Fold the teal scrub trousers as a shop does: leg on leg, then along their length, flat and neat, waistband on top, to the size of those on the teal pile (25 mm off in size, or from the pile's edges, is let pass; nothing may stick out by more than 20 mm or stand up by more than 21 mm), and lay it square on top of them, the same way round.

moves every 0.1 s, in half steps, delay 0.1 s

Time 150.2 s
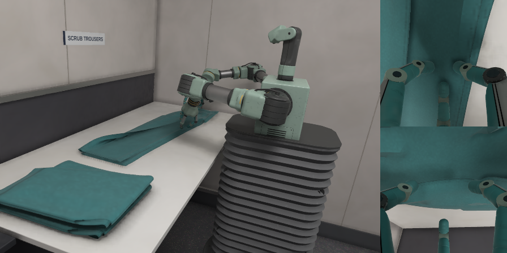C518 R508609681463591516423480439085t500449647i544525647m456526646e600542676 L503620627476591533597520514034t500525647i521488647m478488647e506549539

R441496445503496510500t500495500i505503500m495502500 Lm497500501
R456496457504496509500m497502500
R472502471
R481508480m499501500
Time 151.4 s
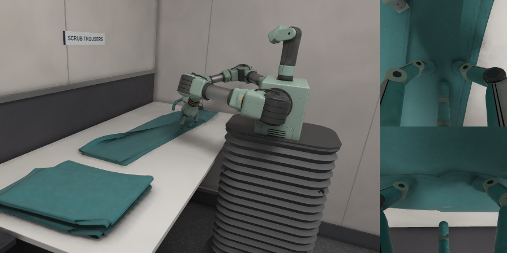C518 R495617672458589517426477437096t500444647i548528647m452528647e587546674 L503620627476591533597520514034t500525647i521488647m478488647e506549539

R481498507
R479498508
R479496508
R478496509e475498490
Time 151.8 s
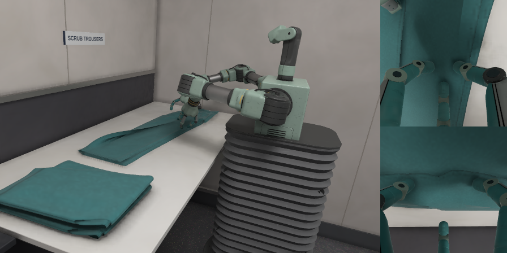C518 R492617673458589517426478437096t500444647i548528647m452528647e584546673 L503620627476591533597520514034t500525647i521488647m478488647e506549539

R477496507
R477496507
R478496509
R479496508
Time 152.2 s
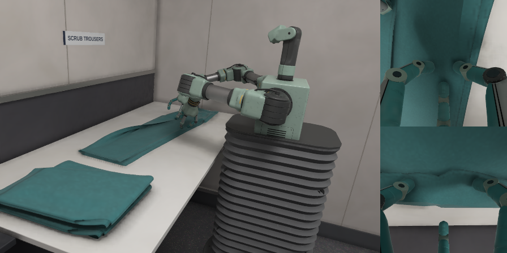C518 R488617675458589517426478437096t500444647i548528647m452528647e580546671 L503620627476591533597520514034t500525647i521488647m478488647e506549539

R479496508
R483498506
R485498505
R486498503
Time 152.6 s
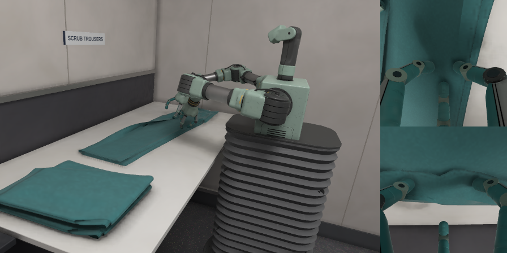C518 R484617677458589517426478437096t500444647i548528647m452528647e577546670 L503620627476591533597520514034t500525647i521488647m478488647e506549539

Lt500501501
hold
R502496499
R502496499
hold
Lt500502500
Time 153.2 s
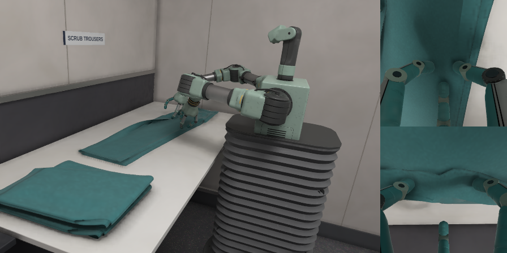C518 R483617677458589517426478437096t500444647i548528647m452528647e576547669 L503620627476591533597520514034t500525647i521488647m478488647e506549539

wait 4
R494498501
R488498504
R483498506
R483496506
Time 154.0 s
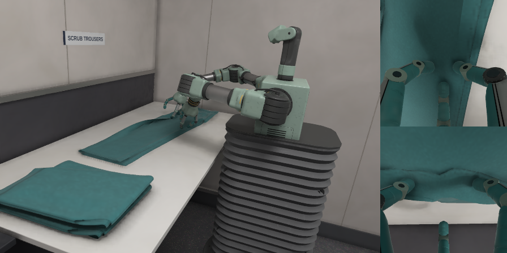C518 R481617678458589518426478437096t500444647i548528647m452528647e575547668 L503620627476591533597520514034t500525646i521488647m478488647e506549539

R483496506
R483496506
R483498506
R482496504 Lm498500500
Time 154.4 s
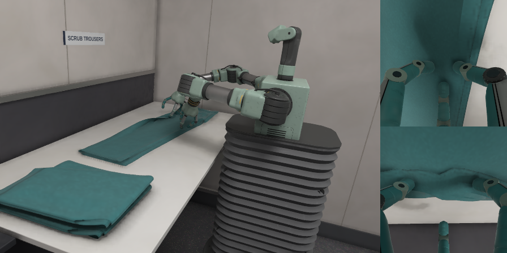C518 R478617680458589517426478437096t500444647i548528647m452528647e572548667 L503620627476591533597520514034t500525646i521488647m478488647e506549539

R483496506
R483496506
R483496506
R485496505 Lt500502501
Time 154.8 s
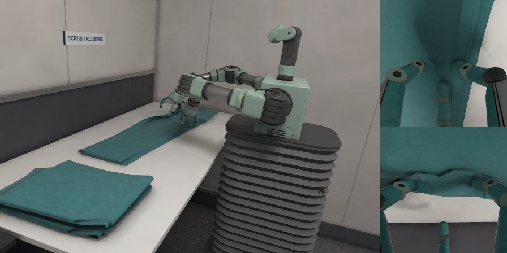C518 R475617681458589517426478437096t500444647i548528647m452528647e568549665 L503620627476591533597520514034t500525646i521488647m478487646e506549539

R485494505
R483492506 Lm498500501
R481488507
R481486507
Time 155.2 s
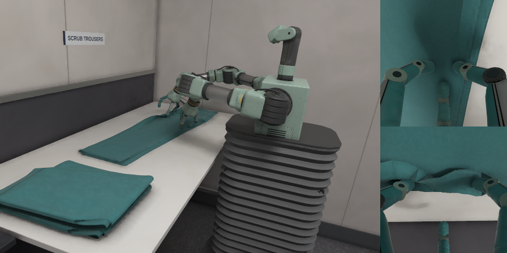C518 R472616683458589517426478437096t500444647i548528647m452528647e565549663 L503620627476591533597520514034t500525647i521488647m478487646e506549539

R484482504
R486480503
R490476503
R492472502
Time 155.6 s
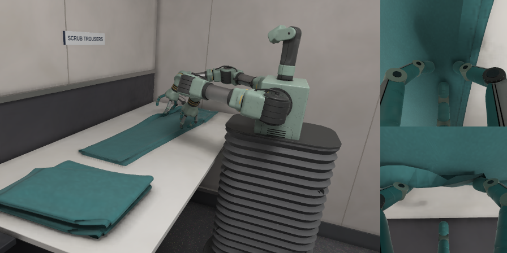C518 R469614684458589517426478437096t500444647i548528647m452528647e562549661 L503620627476591533597520514034t500525647i521488647m478487646e506549539

R494464501
R494458501
R496454500
R497454499 Lm498500501
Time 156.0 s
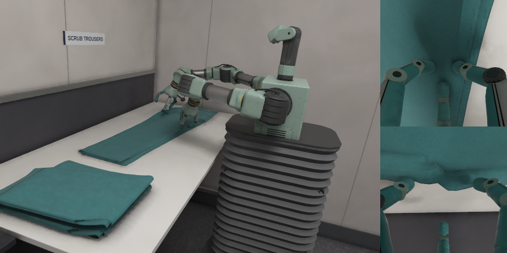C518 R467608685458589517426477437096t500444647i548528647m452528647e561546660 L503620627476591533597520514034t500525647i521488647m478487646e506549539

R499464498
Lt500502500
hold
hold
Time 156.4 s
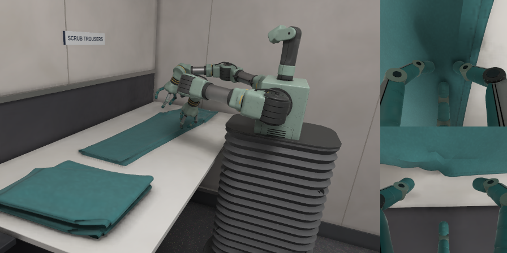C518 R467604685458589517426478437096t500444647i548528647m452528647e561544659 L503620627476591533597520514034t500525646i521488647m478487647e506549539

hold
R508496498499500498500 L501490493
R513498500498502496500 L500478487
R521498505497502495500 L496464479500500500500
R525498505497502495500 L495454476t500499501
R529498508497502495500 L492454470t500499500m501500500
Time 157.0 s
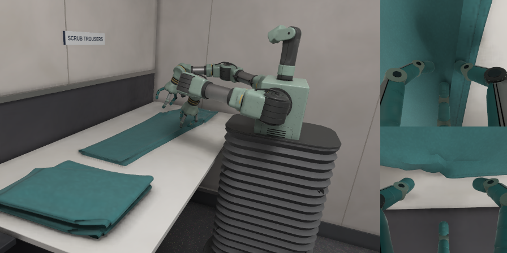C518 R469604686460590517425478438096t500444647i548528647m452528647e562544660 L502617625476591533597520514036t500527647i521488647m477488647e505546537

R531500509 L491456469t500501500i502499500m500499500
R534502510497502495500 L487464464499494498500
R536502509497502495500 L479470459498490496500t500503500i503498500m498498500
R538500512497502495500 L472476449496484497500m498499499
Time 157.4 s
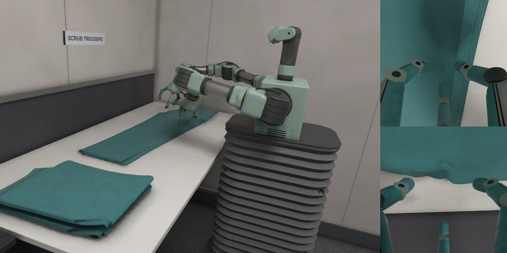C518 R474605688463592516424480439096t500444647i548528647m452528647e565543662 L500610620476591533597520515037t500527647i523487647m477487647e503540531

R540500513497502495500 L464478442496484497500t500503500i503498500m497498499
R540500513497502495500 L455478433496482497500i503498500
R543502514497502495500 L447478426497484495500t500503500i503498500m497498500
R542502512497502495500 L436478418497482495500i503498500m497498500
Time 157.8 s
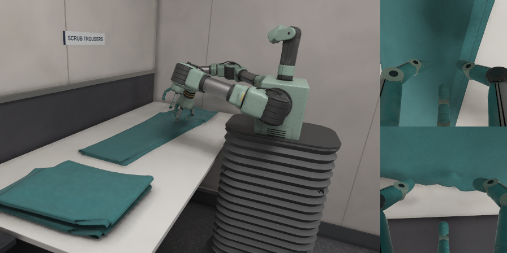C518 R481605691466593514422481440096t500444647i548528647m452528647e570543665 L492606608475593528595518525045t500531647i526485647m474485646e499536523

R546502515 L431480412497484495500t500503500i503498500m497498500
R545502513499502494500 L427482407496482497500t500503500i503499500m497498500
R547502517499502494500 L423482404496484497500t500503500i503499500m497498500
R546502515497502495500 L418482403496484497500t500503500i503499500m497499500
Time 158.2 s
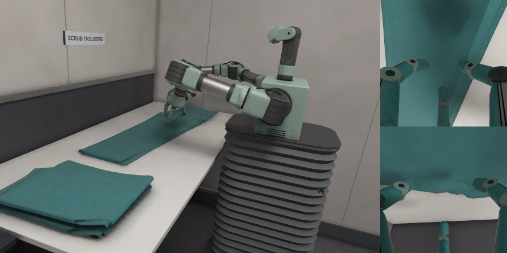C518 R489606694470594514421483441096t500444647i548528647m452528647e575543668 L480603593474594524592516535053t500534647i530483647m470483647e494534509

R546502515497502495500 L415482402497484495500t500503500i503498500m497499500
R545502513497502495500 L414484400496482496500t500503500i503498500m497499500
R543500514497502495500e517498507 L414484400496482496500t500503500i503498500m497498500
R541500515497502495500e516496505 L414486400496482497500t500503500m497498500
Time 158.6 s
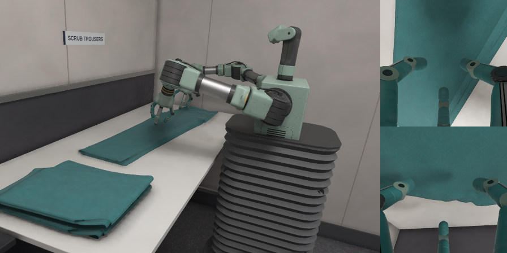C518 R495607696472595513420484442096t500444647i548528647m452528647e581542671 L466601578475595520589515542059t500537647i533481647m467482647e492533495

R540502513497502495500 L415486402498484496500t500503500i503498500
R539502512497502495500 L419486404498484496500t500504500m497498500
R538502512497502495500 L420488408496484497500i503498500
R535500512499502494500 L426488414496482497500t500504500i503498500m497498500
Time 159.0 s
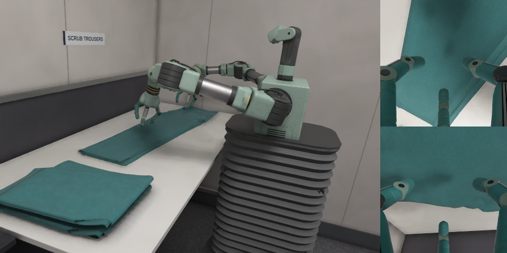C518 R502608699475596511419486444096t500444647i548528647m452528647e585542672 L451599561475596516585513551066t500541647i535480647m464480647e491534484

R532500511499502494500 L430490419496482497500i503498500m497498500
R531500509499502494500 L436490427497482495500t500503500i503498500m497498500
R529500508497502495500 L442490433496484496500t500503500i503498500m497498500
R523500506 L452490444496484497500t500504500i503498500m497498500
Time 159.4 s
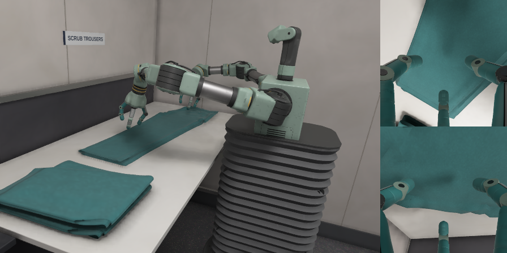C518 R508609701479597511417488445096t500444647i548528647m452528647e588542673 L439598547476596512580512559074t500545647i539478647m461478647e491536480

R519498506498502496500 L461490453496484497500
R513498503498502496500 L478494469
hold
R503496496
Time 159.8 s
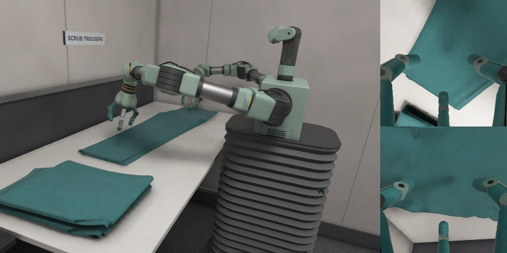C518 R511609703481598510417489446096t500444647i548528647m452528647e588542673 L433597540477597508575512565079t500548647i541476647m459476646e491536480

hold
L501496497
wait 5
L502498499
hold
hold
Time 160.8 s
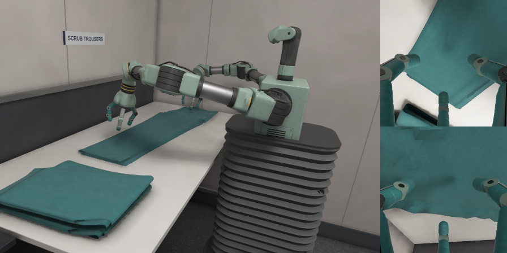C518 R511609703482598509417489446096t500444647i548528647m452528647e588542673 L432597540477597508575512565079t500548647i541476647m459476646e491536480

hold
R503502496 L493516486
R503510496 L483536475
R501518497 L475560463
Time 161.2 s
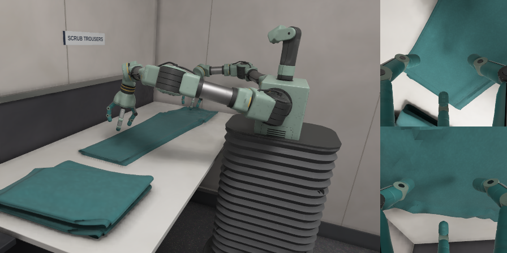C518 R511610703482598509417489446096t500444647i548528647m452528647e588542673 L431599539477597508575512565079t500548647i541476647m459476646e490538480

R501522497 L471572461
R501526497 L473572464
R504528498 L479566471
R504528498 L488552481
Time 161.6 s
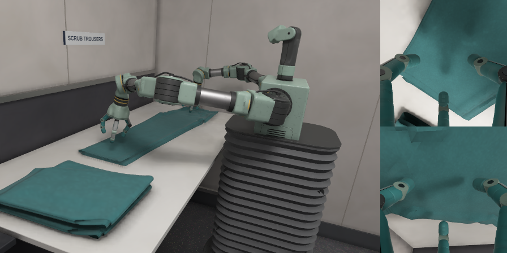C518 R511615703482598509417490446096t500444647i548528647m452528647e588545674 L426612533478597508575512565080t500548647i541476647m459476646e489546478

R504526498 L497542490
R501522497 L502530495
R501518497 L503524496
L504512496
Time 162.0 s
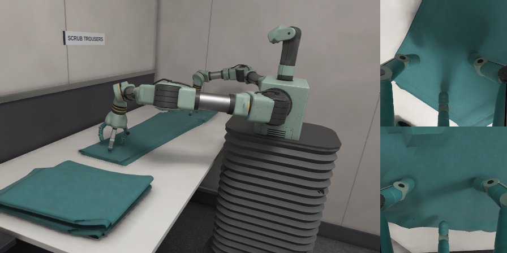C518 R511620703482598509417490446096t500444647i549528647m452528647e587547674 L425618532477597508575512565080t500548647i541476647m459476646e489550478

R503502496 L509504496
L513500494
L514498493
L513498491
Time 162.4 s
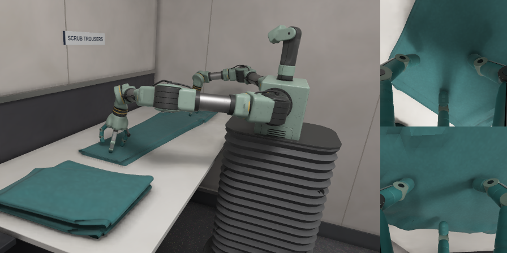C518 R511620703481598509417489446096t500444646i548528647m452528647e587547674 L427619531477597508575512565079t500548647i541476647m459476646e489550476

Rt500501500 L514496493e502490495
L515498490e501494493
L516496492
L513498491
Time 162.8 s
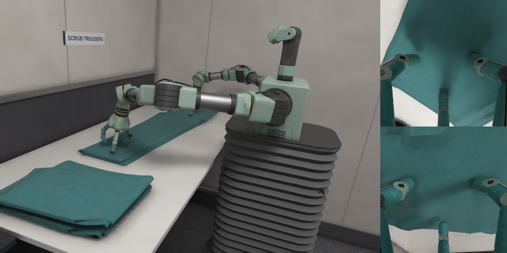C518 R511620703482598509417489446096t500444646i548528647m452528647e587547674 L429619530477597508575512565079t500548647i541476647m459476646e489549473

L511498495
Ri501500500
L505498497
hold
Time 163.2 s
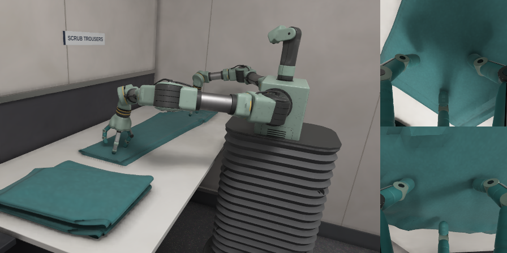C518 R511620703482598509417489446096t500444646i548528646m452528647e587547674 L430619529477597508575512565079t500548647i541476647m459476646e490548472

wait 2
L501498497
L501500497
Rt500501501 L503500496
L507500496
L511498495
L512498492
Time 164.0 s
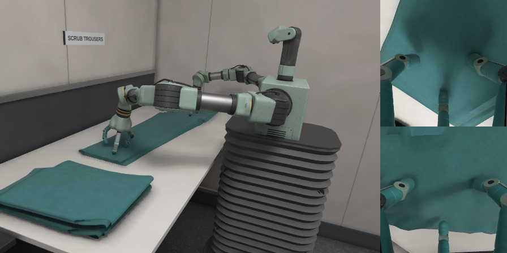C518 R511620703482598509417490446096t500444647i548528646m452528647e587547674 L431620529477597508575512565079t500548647i541476647m459476646e490548471

Ri501500501 L512498492
Rt500501500 L512498492
L513498494m499500500
Rt500501499 L512498492
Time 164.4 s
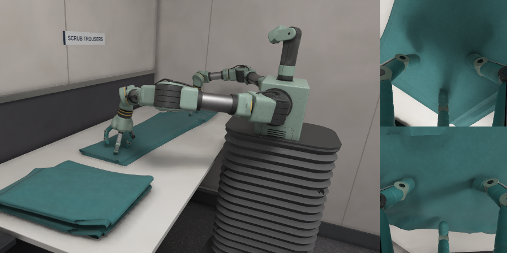C518 R511620703482598509417490446095t500444647i548528647m452528647e587547674 L433620528477597508575512565080t500548647i541476647m459476646e490548469

L512498492
Ri501500500 L510498493t500500499
Lm499500500
hold
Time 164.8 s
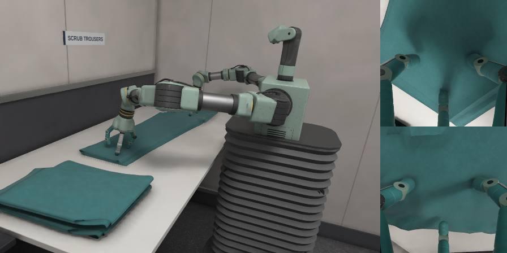C518 R511620703482598509417489446095t500444646i548528647m452528647e587547674 L434620527477597508575512565080t500548646i541476647m459476646e490548467

hold
Rt500500501 L502500499
Lt500500501
L504500498
Ri502501500 L507500496
L509500496
Rt500500499 L511500495
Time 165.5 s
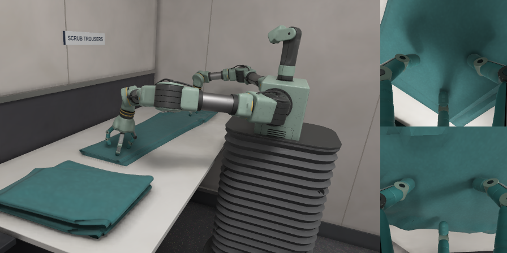C518 R511620703482598509417489446095t500444647i548528647m452528647e587547674 L435620527477597508575512565079t500548647i541476647m459476646e490548467

L512498492
L512498492m498500501
L512498492
L510500493
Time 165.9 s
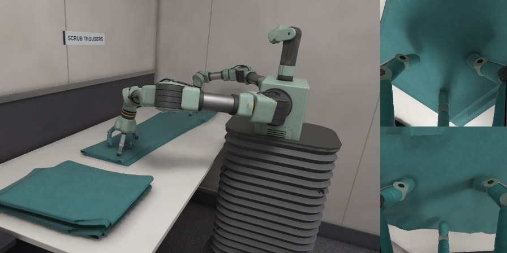C518 R511620703482598509417489446096t500444646i549528647m452528647e587547674 L437620526477597508575512565079t500548647i541476647m459476647e491547465

Rt500499500i502500499 L510500493m498500500
L508500494t500501500
Rt500499501
hold
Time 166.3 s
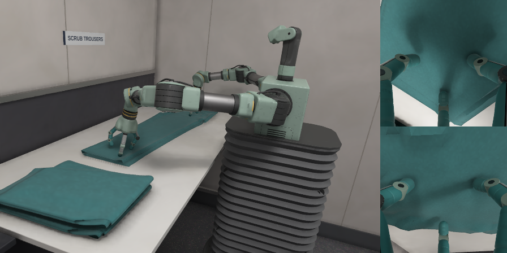C518 R511620703482598509417489446096t500444647i549528646m452528647e587547674 L438620525477597508575512565079t500548647i541476647m459476647e491547464

Ri501500501 L504498498
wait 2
L501502497
Ri501501500 L503502496m497500500
R504502496500498500500 L508502494500498500500
R506502495 L516502492
